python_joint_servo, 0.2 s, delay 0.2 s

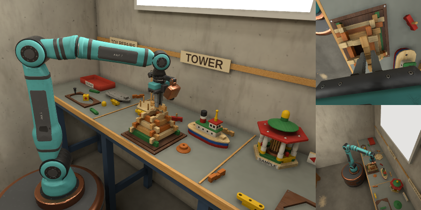R joints 15 -6 104 0 82 51, 579 -134 175, -1 0 -100, 91 41 0, 15. Base. Camera 155 -1129 636, 36 85 -40, 93 -38 4
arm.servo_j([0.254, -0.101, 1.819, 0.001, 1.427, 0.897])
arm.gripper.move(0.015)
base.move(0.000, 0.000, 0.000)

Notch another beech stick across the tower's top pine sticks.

arm.servo_j([0.251, -0.099, 1.859, -0.004, 1.381, 0.900])
arm.gripper.move(0.000)
